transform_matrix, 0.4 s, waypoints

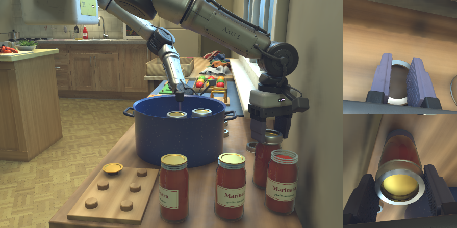R 621 -488 132, 0 0 -100, -91 -41 0, 57. L 576 -30 35, 88 -12 -46, -13 -99 0, 22. Base. Camera 401 -1168 378, -1 96 -28, 100 1 0
right matrix: 0.413 -0.911 -0.002 0.621 -0.911 -0.413 -0.004 -0.488 0.003 0.003 -1.000 0.132; gripper: 0.057
left matrix: 0.453 -0.135 0.881 0.576 -0.058 -0.991 -0.122 -0.030 0.890 0.004 -0.457 0.035; gripper: 0.022
base: 0.000 0.000 0.000

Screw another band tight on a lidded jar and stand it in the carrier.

right matrix: -0.295 -0.955 -0.002 0.621 -0.955 0.295 -0.001 -0.488 0.002 0.002 -1.000 0.130; gripper: 0.048
left matrix: 0.453 -0.135 0.882 0.551 -0.058 -0.991 -0.122 -0.042 0.890 0.004 -0.456 0.032; gripper: 0.012
